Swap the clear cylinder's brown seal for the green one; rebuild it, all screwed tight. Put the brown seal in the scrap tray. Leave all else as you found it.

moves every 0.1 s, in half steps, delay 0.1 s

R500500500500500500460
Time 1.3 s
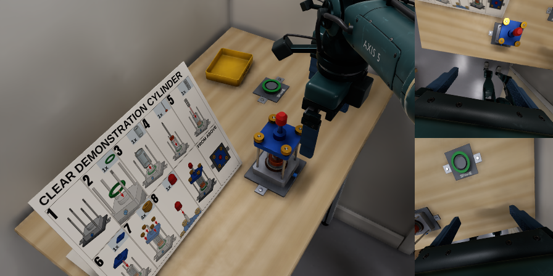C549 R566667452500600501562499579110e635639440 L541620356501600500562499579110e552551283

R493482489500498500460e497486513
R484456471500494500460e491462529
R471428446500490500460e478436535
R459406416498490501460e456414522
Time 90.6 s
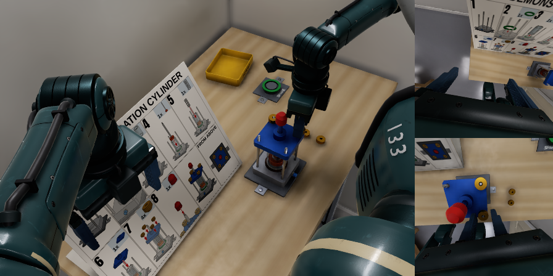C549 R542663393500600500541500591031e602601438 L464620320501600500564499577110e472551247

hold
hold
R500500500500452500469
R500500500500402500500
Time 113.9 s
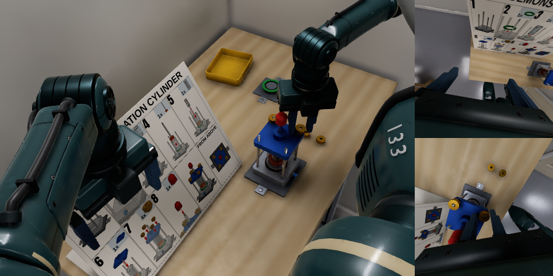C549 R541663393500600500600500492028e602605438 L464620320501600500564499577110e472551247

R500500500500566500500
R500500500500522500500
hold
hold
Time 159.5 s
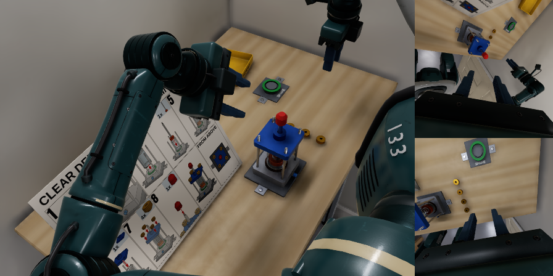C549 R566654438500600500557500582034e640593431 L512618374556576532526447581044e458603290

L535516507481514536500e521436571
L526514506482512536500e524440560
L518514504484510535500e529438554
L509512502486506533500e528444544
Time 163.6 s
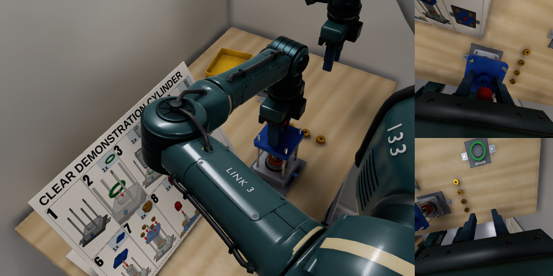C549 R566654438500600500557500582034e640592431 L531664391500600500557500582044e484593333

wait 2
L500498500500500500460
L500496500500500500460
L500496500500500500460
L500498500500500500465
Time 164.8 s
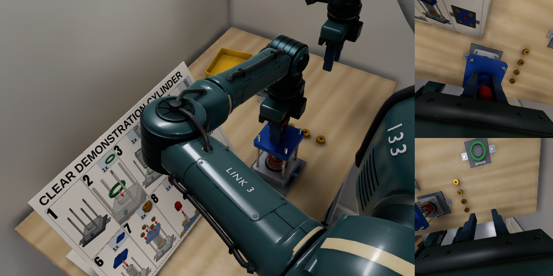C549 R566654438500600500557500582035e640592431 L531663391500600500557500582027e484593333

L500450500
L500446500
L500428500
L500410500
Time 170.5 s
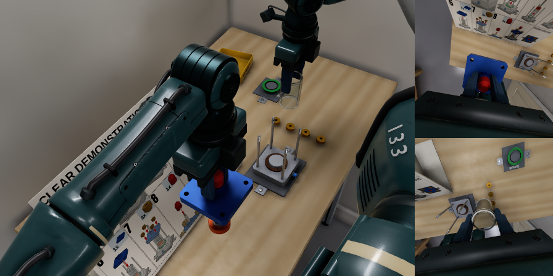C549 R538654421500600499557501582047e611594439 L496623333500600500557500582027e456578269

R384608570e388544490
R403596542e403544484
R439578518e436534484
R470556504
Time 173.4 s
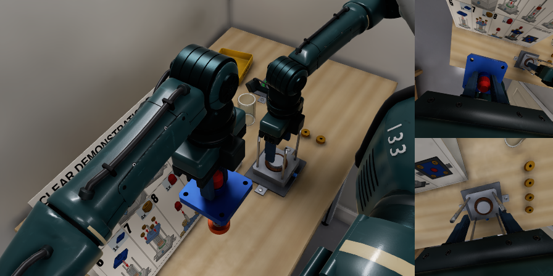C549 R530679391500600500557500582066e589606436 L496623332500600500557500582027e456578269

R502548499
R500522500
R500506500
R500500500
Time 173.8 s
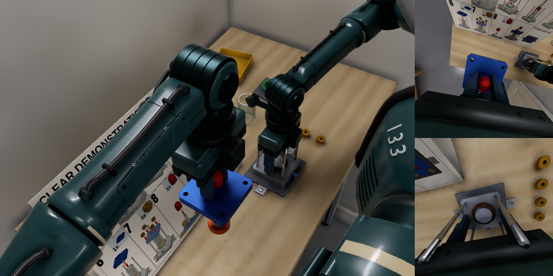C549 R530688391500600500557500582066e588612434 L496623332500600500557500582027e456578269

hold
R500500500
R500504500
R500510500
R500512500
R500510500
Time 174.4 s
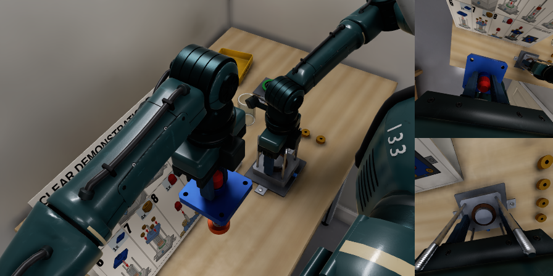C549 R530689391500600500557500582066e588613434 L496623332500600500557500582027e456578269

R500510500
R500500500
hold
hold
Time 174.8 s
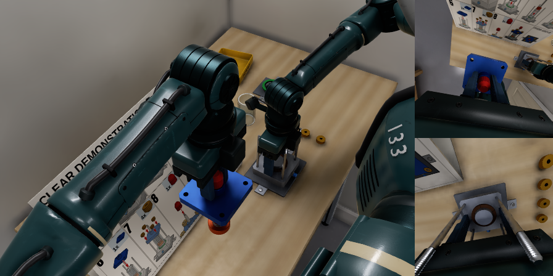C549 R530690391500600500556500583066e588613434 L496623332500600500557500582027e456578269

hold
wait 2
R500500500500500500460
R500500500500500500460
R500500500500500500460
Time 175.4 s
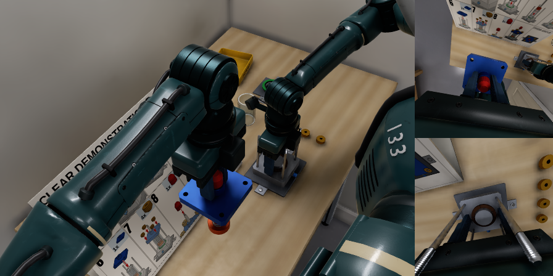C549 R530690391500600500557500582057e588613434 L496623332500600500557500582027e456578269

R500500500500500500460
R500500500500500500490
R500500500500500500490
R502500499500500500490
hold
hold
R500500500
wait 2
R500486500
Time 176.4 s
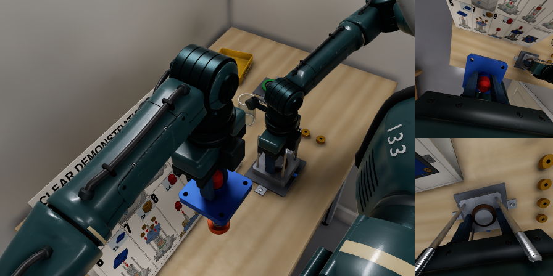C549 R530690391500600500557500582052e588613434 L496623332500600500557500582027e456578269

R500470500
R500452500
R502436499
R502416499
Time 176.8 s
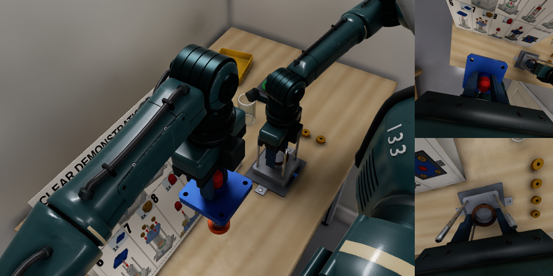C549 R530679391500600500557500582052e589608435 L496623332500600500557500582027e456578269

R502402499
R500406500e500450508
R499422502500502500500
R495456520503508505500
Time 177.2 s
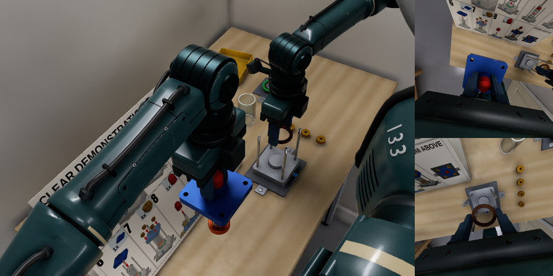C549 R530659391500600500557500582052e590599437 L496623332500600500557500582027e456578269

R489486546509512510500
R482498579509516512500
R476500606509516512500
R474500621511516512500
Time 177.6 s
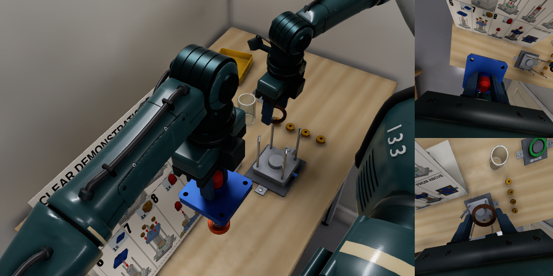C549 R527658404493600506565500576052e595597438 L496623332500600500557500582027e456578269

R471498625512516513500e530492503
R471498627512516513500e523490502
R473498627513518511500
R473500627513518511500
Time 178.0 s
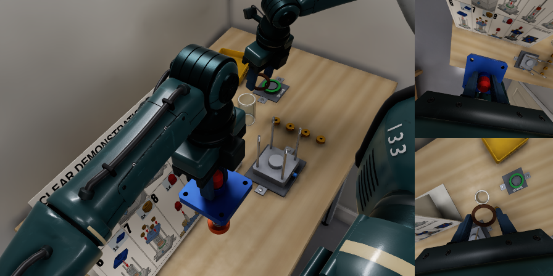C549 R520657436485597517575500566052e602596439 L496623332500600500557500582027e456578269

R471498627513516511500
R473498627513516511500
R472502623513516511500
R475522616515516509500e468506496
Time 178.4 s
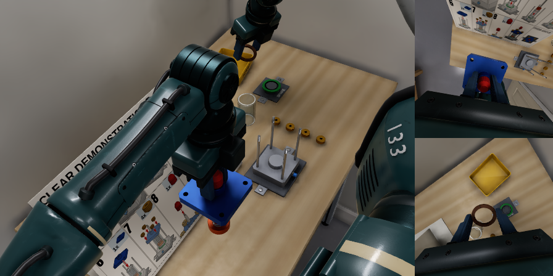C549 R515657460481595526582501557052e600597438 L496623332500600500557500582027e456578269

R477542603515516509500
R482558575517516508500
R490566542515516509500
R496544516510510506500
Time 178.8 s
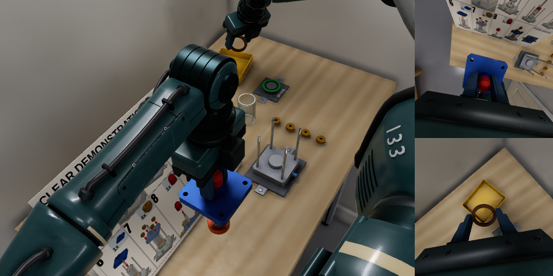C549 R511667480480590539588500547052e593601437 L496623333500600500557500582027e456578269

R497516503
hold
R499500498
hold
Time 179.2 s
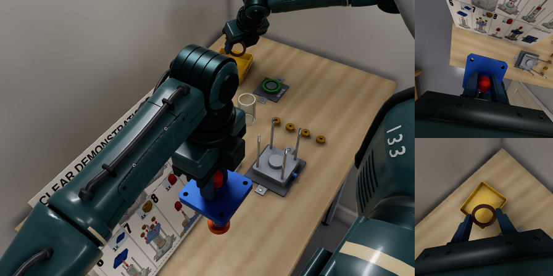C549 R510671481479588542590500544052e591604436 L496623332500600500557500582027e456578269

hold
R493520512
R486542524
R480562528
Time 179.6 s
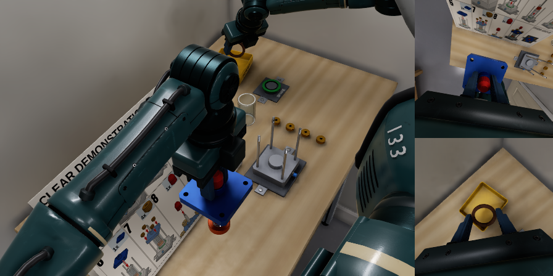C549 R509674483479588542590500544052e590605436 L496623332500600500557500582027e456578269

R480570528
R487564520
R492548510
R497534503
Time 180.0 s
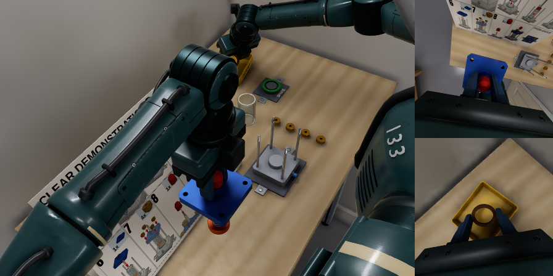C549 R506689489479588542590500545052e578614430 L496623332500600500557500582027e456578269

R500524500
R500514500
hold
hold
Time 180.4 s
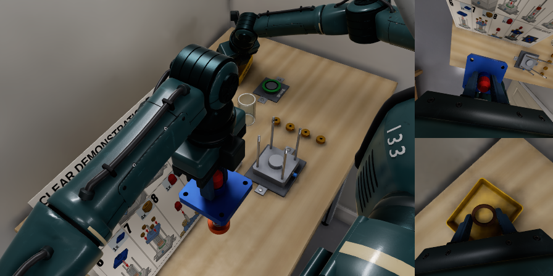C549 R505693489479588542590500545052e577616429 L496623332500600500557500582027e456578269

hold
R500498500500500500514
R500494500
R500470500
R502444499e520464520
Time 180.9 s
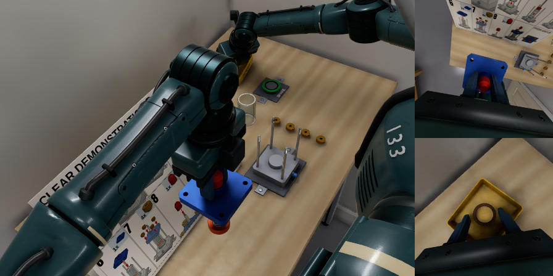C549 R505691488479588542589500545066e577616429 L496623332500600500557500582027e456578269

R507422496495494497500
R513416486488486493500
R535446466483478490500
R558484445478472487500
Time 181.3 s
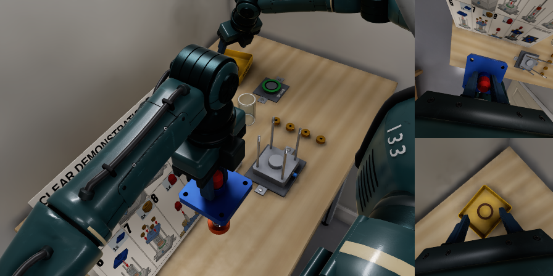C549 R507675486479591536586500551066e583607434 L496623332500600500557500582027e456578269

R581502431477472483500e581484518
R593504420476470481500e588484512
R587502423476470481500e572486508
R573504438478470479500
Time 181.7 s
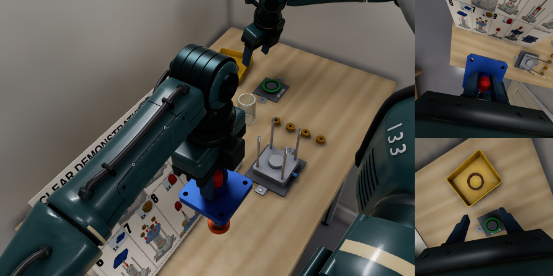C549 R526675471486598516573500568066e600604438 L496623332500600500557500582027e456578269

R548504461479470476500
R524502479482472478500
R508500490488482487500
hold
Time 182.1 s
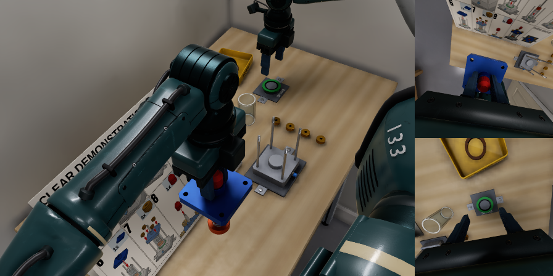C549 R534675463499600501557500582066e604602438 L496623332500600500557500582027e456578269

R502500499
hold
hold
R502522501500502500506
R505544503
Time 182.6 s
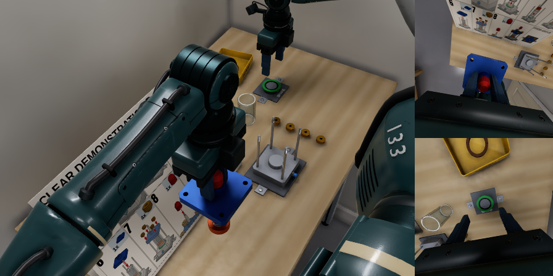C549 R535675463500600500556500583066e603602438 L496623332500600500557500582027e456578269

R505560503
R503562503
R502552501
R500536500
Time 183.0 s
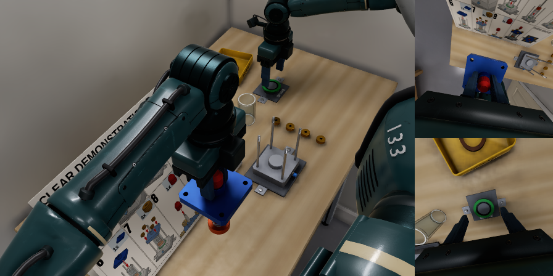C549 R535687464500600500557500582072e601608437 L496623332500600500557500582027e456578269

R500526500
R500520500
R500512500
hold
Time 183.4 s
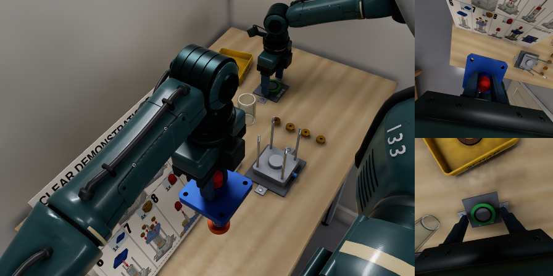C549 R535693464500600500557500582072e600611436 L496623332500600500557500582027e456578269

hold
hold
R500500500500500500460
R500500500500500500460
R500500500500500500460
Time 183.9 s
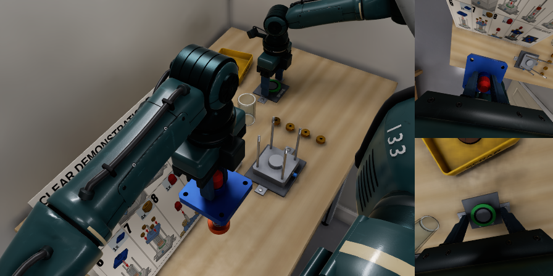C549 R535694464500600500557500582067e599611436 L496623332500600500557500582027e456578269

R500500500500500500460
R500500500500500500490
R502500499500500500490
R502500499500500500490
hold
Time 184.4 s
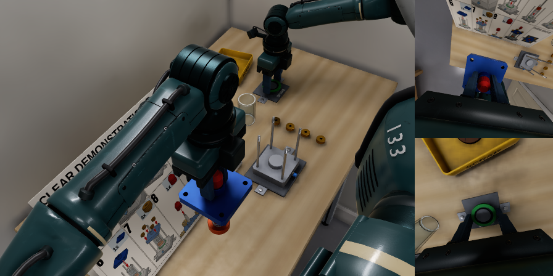C549 R536694464500600500557500582053e599611436 L496623332500600500557500582027e456578269

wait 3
R500484500
R499466496
R499442480e519470508
R497422457e529458509
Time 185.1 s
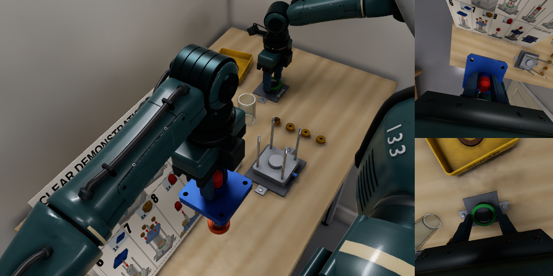C549 R536690464500600500557500582052e601610437 L496623332500600500557500582027e456578269

R494404423e533456508
R495398394e528462505
R493398380e518464504
R492410374
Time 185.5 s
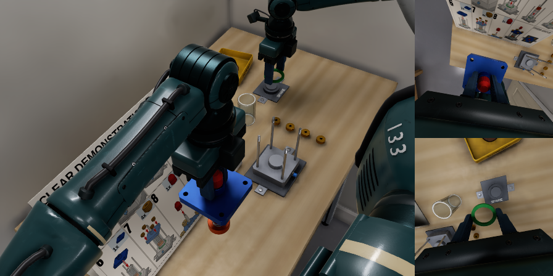C549 R534670448500600501557500582052e608600438 L496623332500600500557500582027e456577269

R491446372499500498500
R491484372
R489500373
R490502374e443504496
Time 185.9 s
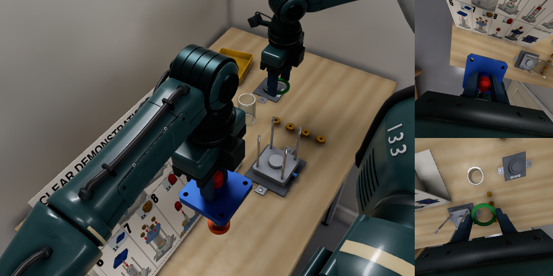C549 R532658420500600501557499582052e605597439 L496623332500600500557500582027e456578269

R491502387
R494500405
R496500437
R498508468
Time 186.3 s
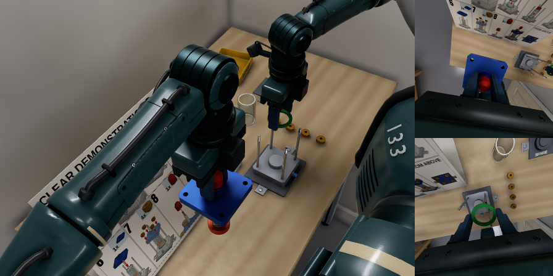C549 R531658395500600501557499582052e593598437 L496623332500600500557500582027e456578269

R499542488
R499578498
R499596502
R500596500e498540492
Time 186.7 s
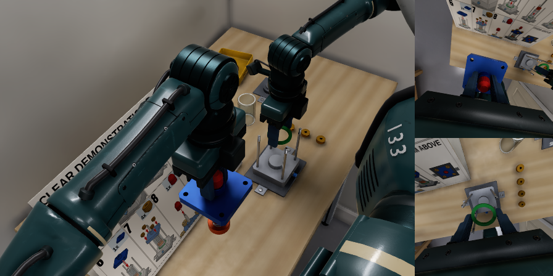C549 R530670391501600500557500582052e590606436 L496623332500600500557500582027e456578269

R500580500
R500556500
R500528500
hold
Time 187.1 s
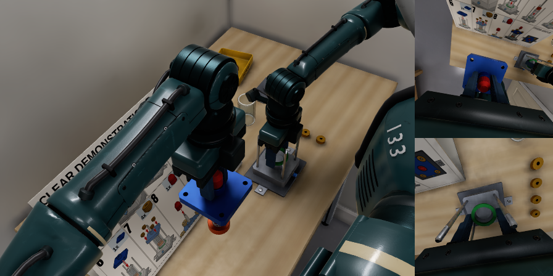C549 R530685391500600500557500582052e589611434 L496623332500600500557500582027e456578269

hold
R500500500
R502504499
R502510499
R502512499
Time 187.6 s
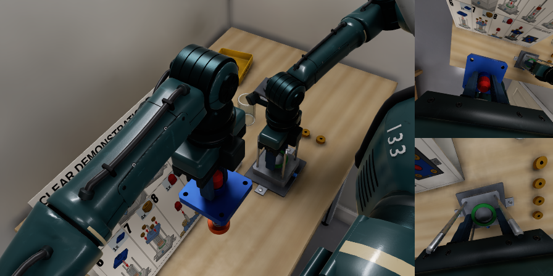C549 R530686391500600500557500582052e589612434 L496623332500600500557500582027e456578269

R501510498
R501510498
R502512499
R500512500
